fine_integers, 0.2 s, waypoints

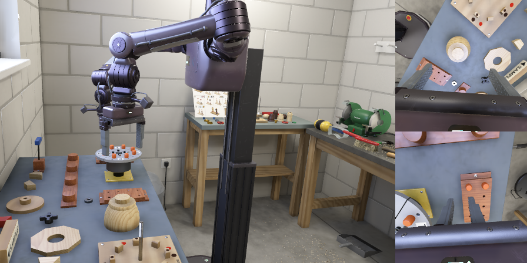R 463 -182 107, 0 0 -100, 1 -100 0, 28. L 439 379 253, 0 1 -100, 84 54 0, 110. Base. Camera 538 1333 552, -31 -92 -25, -95 30 7
46337,-18215,10695,31382,83,-61,2755,43930,37921,25301,-15061,-27562,-87,11000,0,0,0

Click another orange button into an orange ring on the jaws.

46767,-20105,7326,31413,90,64,2755,43916,37988,25261,-15051,-27566,-67,11000,1,1,1
